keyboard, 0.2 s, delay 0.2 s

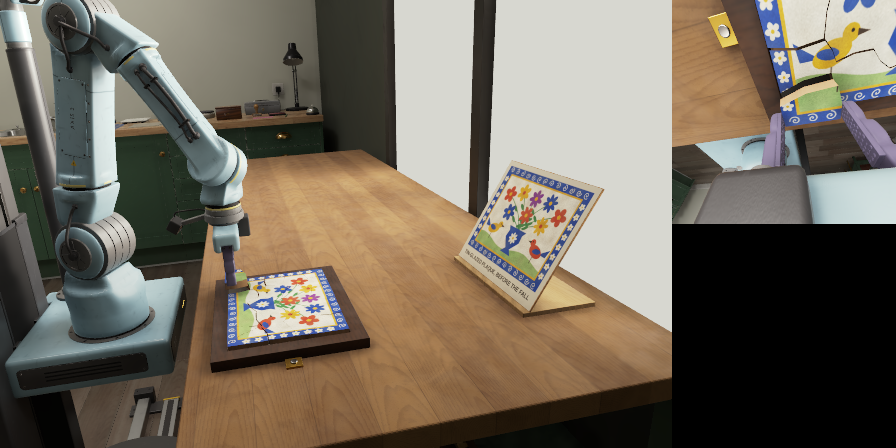R -216 344 853, 0 100 0, 21 0 -98, 57. Base. Camera 397, -2 30 95, 100 5 0

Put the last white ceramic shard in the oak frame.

> f5 x5
